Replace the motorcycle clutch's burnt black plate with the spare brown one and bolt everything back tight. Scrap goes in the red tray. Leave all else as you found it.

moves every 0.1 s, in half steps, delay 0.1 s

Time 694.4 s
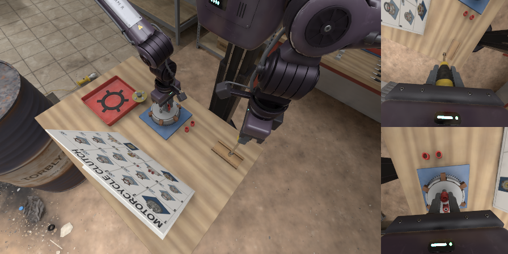C562 R483653354500600500435500424018e432550395 L540603299501600500536500593029e611519293

R499518504
R499522502
R501520503498500499514
R501512503
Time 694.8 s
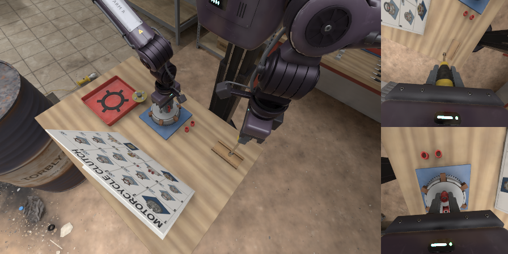C562 R483656354500600500435500424018e432552394 L540603299501600500536500593029e611519293

hold
hold
hold
hold
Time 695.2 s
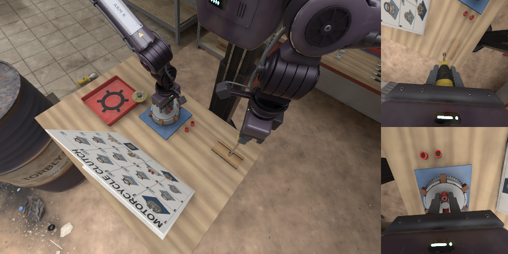C562 R483658354500600499435500424028e432553394 L540603299501600500536500593029e611519293

R499494504
R499474502
R502452501500506500500
R512448495500526500500
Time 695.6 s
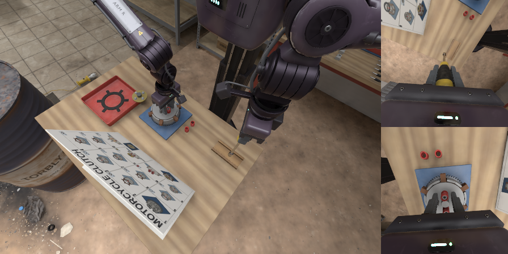C562 R483654354500600499434500425032e432550395 L540603299501600500536500593029e611519293

R523456486500550500500
R534474479500572500500
R540490473500586500500e527498456
R543498472500592500500e532500452
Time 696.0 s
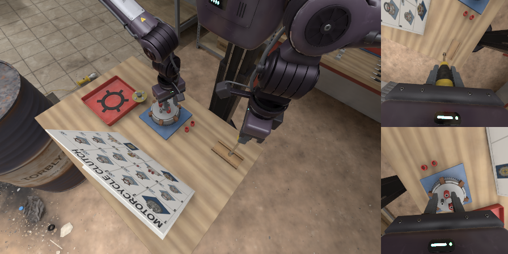C562 R489646350500600499409500459032e435549389 L540603299501600500536500593029e611519293

R543500472500594500500e537498451
R542510474501596498500e537506455
R540522473500594500500e532526464
R537554476500582500500e535550469
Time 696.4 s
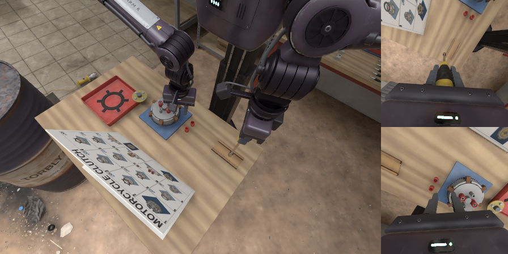C562 R497647344500600500402500520032e441550382 L540603299501600500536500593029e611519293

R529580482498566499500e534566479
R516574490498540499500
R507552498
R501526503498502499500
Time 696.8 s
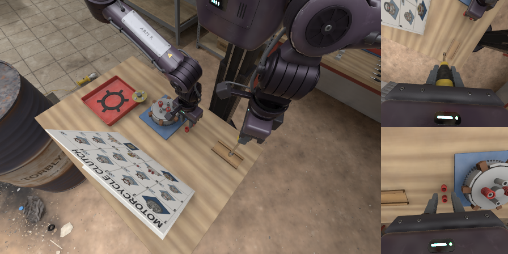C562 R504663339500600500424500565032e448563377 L540603299501600500536500593029e611519293

hold
hold
hold
hold
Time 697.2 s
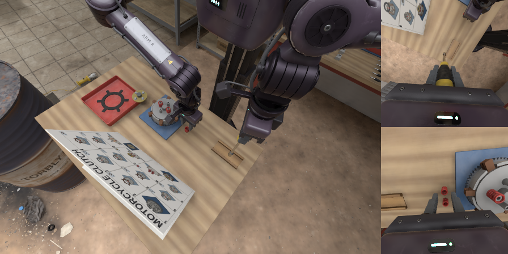C562 R504665339500600499424501565032e448564377 L540603299501600500536500593029e611519293

hold
R499498502
R500498500
hold
hold
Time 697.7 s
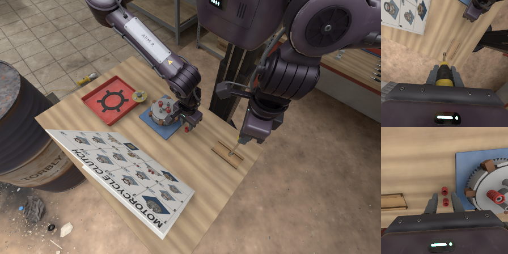C562 R504665339500600499424501565032e449563377 L540603299501600500536500593029e611519293

hold
R501520504
R501542504
R499542504
R499532504
